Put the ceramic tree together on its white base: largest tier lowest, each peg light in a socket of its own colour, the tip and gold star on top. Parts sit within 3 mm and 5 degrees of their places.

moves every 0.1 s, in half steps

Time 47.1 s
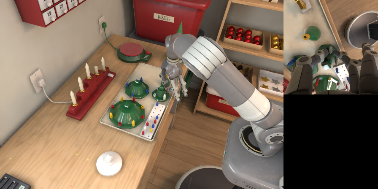C547 R538710467500600500564500423016t500479676i530603673m500518678r470606672e544597379

R493420484500490500500i500515490
R484436453498482500500t500499500i500509493
R472468419498478500500i500514489r500508494
R465500402500476500500r500507494
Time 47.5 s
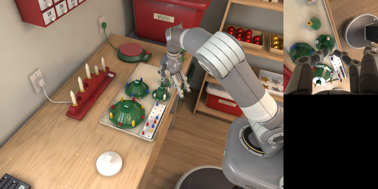C547 R535697458500600500573500431019t500478676i530613667m500520678r470615665e552588369

R465518398500474498500i500511491r500507494
R465528400498474498500i500509492r500507494
R465532402498476500500i500505496
R465536404500476500500i500505496
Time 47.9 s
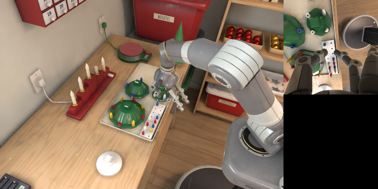C547 R527703436500600500584500447019t500478676i530622659m500520678r470624658e556585354

R467540407500476500500i500503497
R474548429498480500500
R486552459498486500500
R493542482i500503497
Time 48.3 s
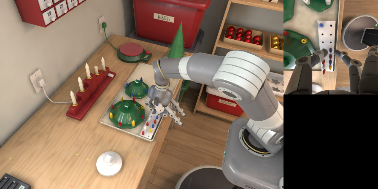C547 R521713420500600500592500460019t500478676i530622659m500520678r470625657e556587347

R498530494
R500516500
R502504502
hold
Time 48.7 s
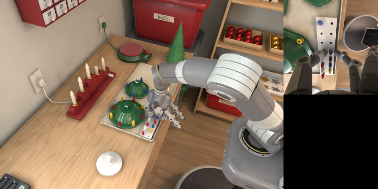C547 R521717420500600500592500460019t500478676i530622659m500520678r470625657e554589347

hold
R498500500500498500500t500504500i500503497m500496500
Rt500505500m500495500
Rt500505500m500495500
